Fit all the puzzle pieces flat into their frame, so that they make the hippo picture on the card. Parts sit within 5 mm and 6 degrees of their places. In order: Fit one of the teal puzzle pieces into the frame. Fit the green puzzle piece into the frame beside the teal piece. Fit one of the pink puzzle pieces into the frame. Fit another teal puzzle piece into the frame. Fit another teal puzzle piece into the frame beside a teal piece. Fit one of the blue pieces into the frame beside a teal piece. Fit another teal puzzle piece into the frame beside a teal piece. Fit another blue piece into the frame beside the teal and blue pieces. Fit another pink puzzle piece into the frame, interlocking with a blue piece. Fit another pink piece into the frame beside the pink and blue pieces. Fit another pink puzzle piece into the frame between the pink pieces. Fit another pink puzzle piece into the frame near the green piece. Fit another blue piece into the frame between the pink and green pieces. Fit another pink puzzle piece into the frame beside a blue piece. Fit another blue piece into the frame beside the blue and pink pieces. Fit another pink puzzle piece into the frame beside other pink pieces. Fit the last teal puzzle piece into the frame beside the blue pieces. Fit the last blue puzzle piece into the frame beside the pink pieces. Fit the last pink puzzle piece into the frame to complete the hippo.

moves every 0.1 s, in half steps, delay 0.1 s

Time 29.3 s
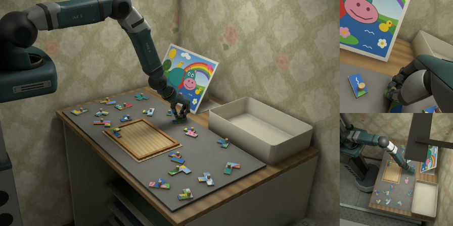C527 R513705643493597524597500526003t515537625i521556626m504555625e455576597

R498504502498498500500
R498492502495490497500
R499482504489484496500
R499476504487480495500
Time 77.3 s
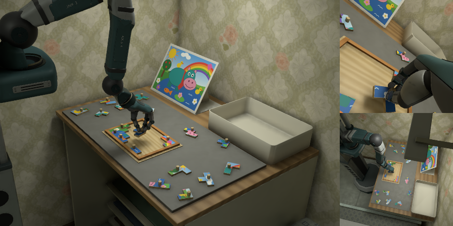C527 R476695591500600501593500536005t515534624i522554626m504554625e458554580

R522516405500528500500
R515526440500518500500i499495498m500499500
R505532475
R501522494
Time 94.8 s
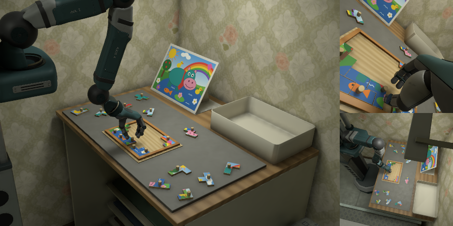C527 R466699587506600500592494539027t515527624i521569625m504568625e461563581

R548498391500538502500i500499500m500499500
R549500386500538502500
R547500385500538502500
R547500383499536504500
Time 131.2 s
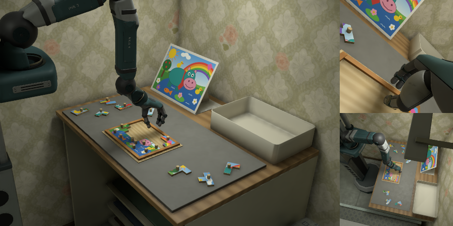C527 R486698613505600501586496551027t515526624i521568625m504568626e456559589

R488498616499478504500
R486498616502480502500
R486498614502482502500
R487500612499482504500
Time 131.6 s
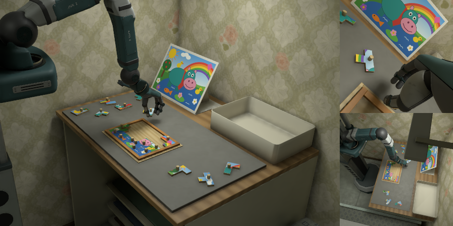C527 R484698637502600501577498564027t515526624i521568625m504568626e448560601

R486504603499484504500
R489512580500488502500
R491516553500492500500
R495510525
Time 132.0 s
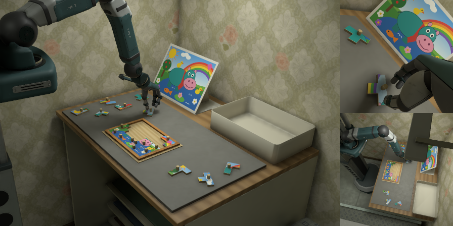C527 R481700658500600499569501573027t515526624i521568625m504568626e442566611

R498504508
hold
hold
R500504500t500506500i500495500m500494500
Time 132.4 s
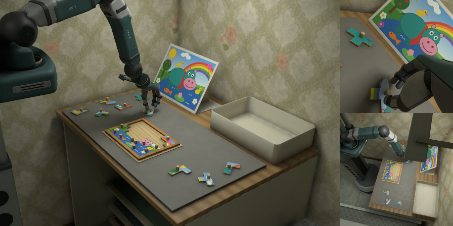C527 R481701659500600500568500573027t515526624i521568625m504568626e441567611

R502510502
R504516501i500495500m500494499
R502518500t500505500i500495500m500494499
R500516500t500504500i500495500m500494500
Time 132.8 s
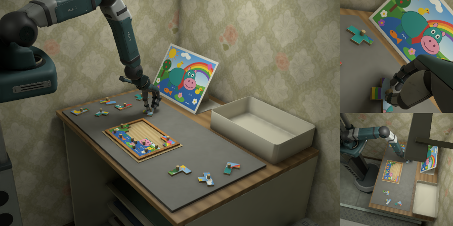C527 R482704659500600500569500573016t515531624i521563625m504561625e442569612

R500510500t500504500i500495500
Rt500505500i500495500m500495500
Rt500505500i500495500m500494500
Rt500501500i500499500m500499500
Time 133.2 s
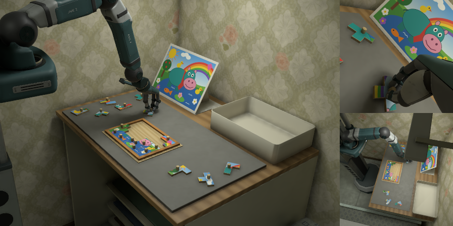C527 R482705659500600500569500573006t515535625i521558626m504555626e442571612

Rt500504498i500497498m500500499
R500496500
R500474500t500506498i499495498m500497499
R503450495502506502500i499495499
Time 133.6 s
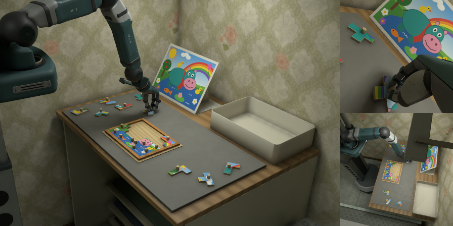C527 R482703659500600500569500573004t515536624i521557625m504554625e442569612

R518436473508526510500
R533438450516546520500t501506499
R544462436519562526500
R550488429520570531500
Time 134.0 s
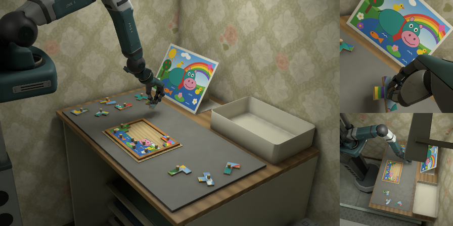C527 R486692652491599510584502554004t515536624i521556625m504553625e443559607

R553500425519574535500
R553502423517574534500
R551502423513574535500
R551502425509572537500
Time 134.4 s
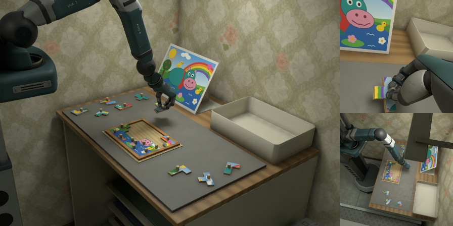C527 R496691637478592533597523503003t515537625i521556625m503553625e450557597

R551502425506572538500
R548502426502574539500
R546500430498572540500
R543502431493570542500
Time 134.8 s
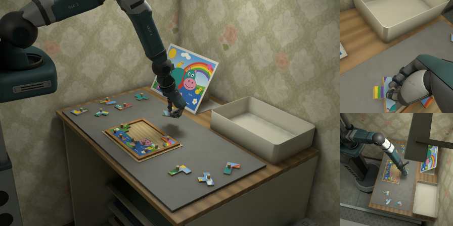C527 R507691623475583550574550454003t516537625i521556625m503553625e456558588

R543502431491572541500
R542504435487570540500
R539520441486566538500
R533538450485556532500
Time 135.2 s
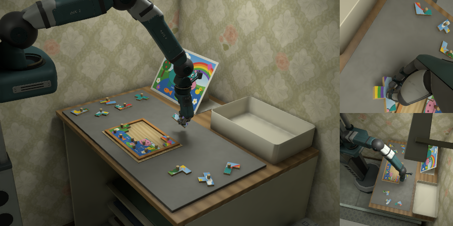C527 R516692609479580556522560423003t516537625i521556625m503553625e461564581

R520546472490532518500
R505542495496512507500
R496528509
R495516515500496500500
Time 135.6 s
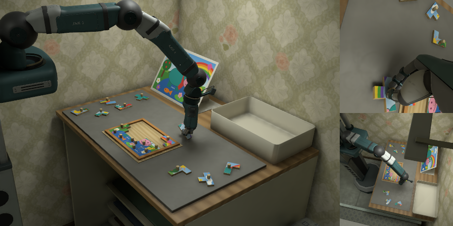C527 R519701603481581555497556417003t516537625i521556625m503553625e465580578

R495514515
R495514513500496500500
R496512511
R496508509500498498500
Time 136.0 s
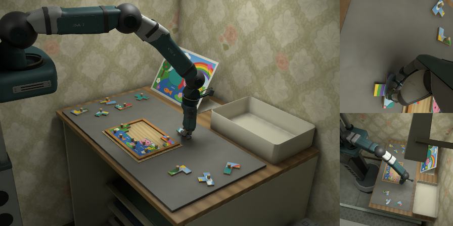C527 R518704607480581555499556417004t516535625i521555625m503553625e465583579

R499504506t499507498i500498500
hold
hold
hold
R500502500500500498500t500503499i500499499m500499499
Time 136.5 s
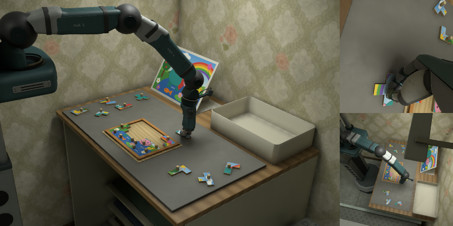C527 R518705608480581555500556417003t515537625i521555626m503553626e465584580

R498502500501500496500t501500500i500501500m500500501
R498500500t500498500i500503500m500502500
R500500500t500496500i500505500m500505500
R502496500t499490500i500511500m500509499
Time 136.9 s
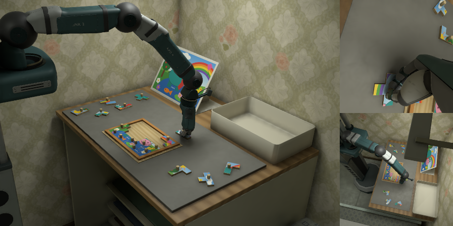C527 R518705608481581556501557418005t516535625i521557626m503554626e465583580

R500490500500498498500t499488499i500512500m500514499
R500474500504490493500t500493500m501510500
R498462500507478485500i500504500
R498468500512456470500t500501500
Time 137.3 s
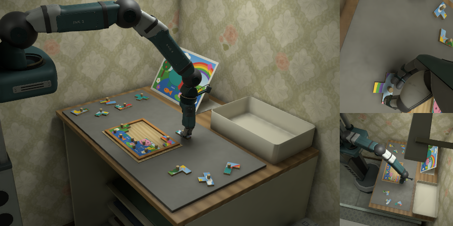C527 R518701608482581556508558419028t515525624i521569625m504567625e464579580

R498484502515436456500i500499500
R498492502511428449500
R497496503503426447500
R497498503495426448500
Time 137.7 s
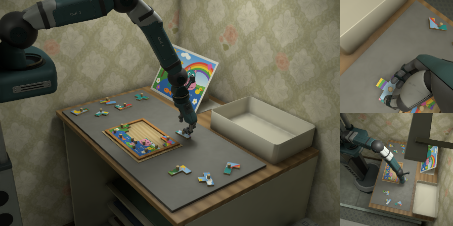C527 R518697608481582554562553441027t515526624i521568625m504568625e463566579

R497498505486424450500
R496496509479424455500
R494498511472424457500
R494502511467426464500
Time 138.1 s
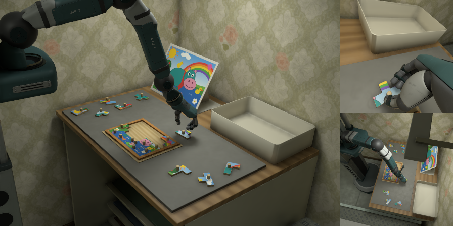C527 R517697608487593533597518486027t515526624i521568625m504568625e462563579

R496506511463430470500
R496514509468442479500
R496522507476460487500
R497516503487480493500
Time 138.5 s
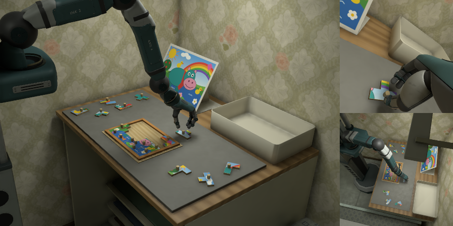C527 R517699609498600505595501531027t515526624i521568625m504568625e461564581

R500506502
R500500502500500500500
hold
R500500500t500505500i500495500m500495500
R502506498498498500500
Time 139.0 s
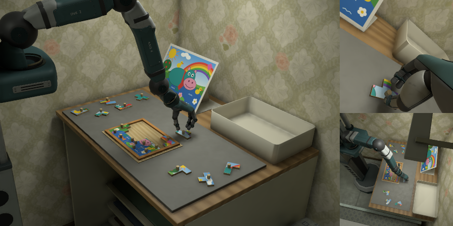C527 R516701609499600501593500536027t515526624i521568625m504568625e461566582

R504510499496496499500t500505500i500495500m500495500
R502516498t500504500i500495500m500495500
R500518498t500504500i500495500m500495500
R500514500t500504500i500494500m500495500
